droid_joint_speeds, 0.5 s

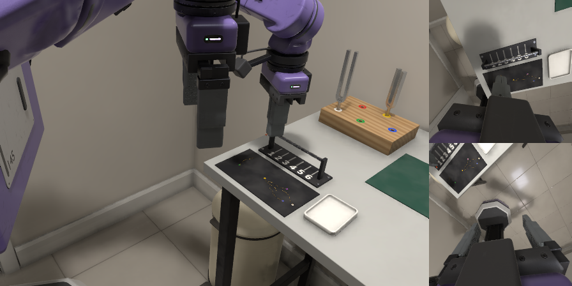R joints 151 44 63 110 -6 -117 96, 391 -163 966, 0 0 -100, 0 -100 0, 94. L joints 126 1 50 65 -12 -93 74, 567 12 829, 0 0 -100, 3 -100 0, 0. Torso joints 518. Base. Camera 314 -558 1186, 20 82 -54, 98 -21 5

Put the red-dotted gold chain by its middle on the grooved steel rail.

[0.00, 0.00, 0.00, 0.00, 0.00, 0.00, 0.00, 0.00, -0.08, -0.10, -0.18, -0.24, 0.13, 0.01, 0.42, 0.99, 0.000, 0.000, 0.000, 0.000]
